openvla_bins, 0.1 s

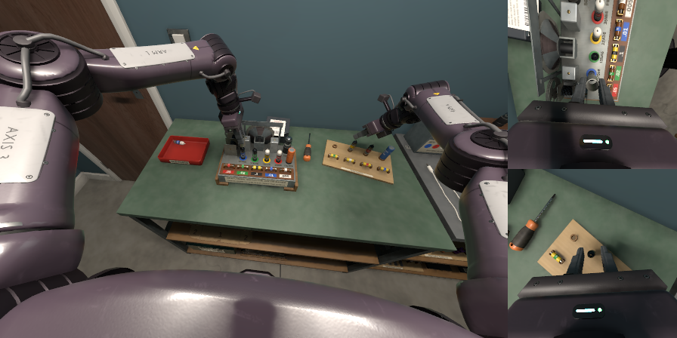R 464 -148 739, -19 19 96, 91 -32 24, 31. L -46 -116 628, 22 61 77, -10 79 -60, 23. Base. Camera 608, 0 -60 -80

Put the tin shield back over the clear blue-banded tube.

128 128 128 128 128 128 72 128 131 132 128 128 128 0 128 128 128
